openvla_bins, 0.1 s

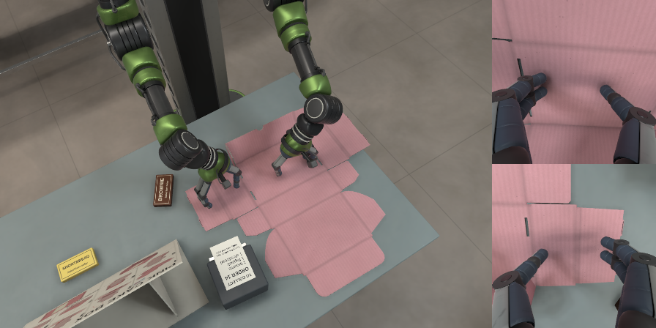R -69 81 1061, 12 66 74, -83 48 -29, 80, tips 0 -49 146, 12 48 147, -12 48 147. L 141 3 1117, 5 49 87, -89 42 -19, 80, tips 0 49 145, 12 -48 146, -12 -49 146. Base. Camera 1004, -4 -48 -87

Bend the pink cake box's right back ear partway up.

132 133 124 123 115 115 162 128 128 128 128 128 128 128 128 128 128 128 128 128 128 128 158 128 128 128 128 128 128 128 128 128 128 128 128
